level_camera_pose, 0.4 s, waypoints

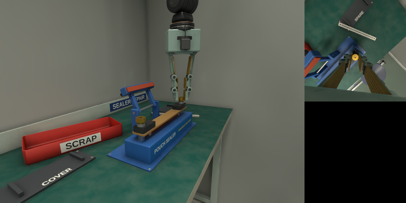R 113 128 650, 0 100 0, 100 0 6, 24. Camera 257, -1 23 97, 100 3 0
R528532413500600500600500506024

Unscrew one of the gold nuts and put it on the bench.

R528532413500600500586500550000
